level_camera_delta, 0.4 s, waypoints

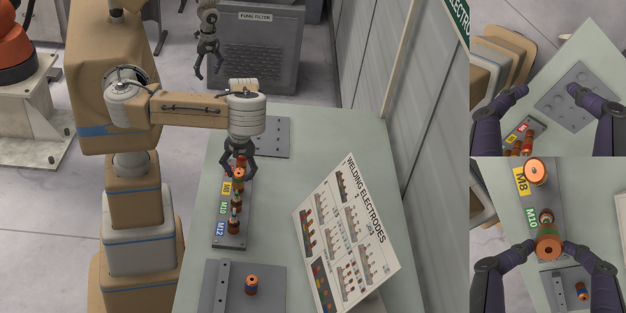R 48 1067 1125, 0 100 0, 94 0 -33, 31, tips 0 -23 146, 0 25 146. L -61 1024 1623, 0 100 0, 79 0 61, 49, tips 0 33 146, 0 -33 147. Base. Camera 1245, 2 66 75, 100 -4 0

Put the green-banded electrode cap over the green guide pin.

R499548509500480500485t500517494i500474490 L500500499500500500501t500500500i500500500 B500500500
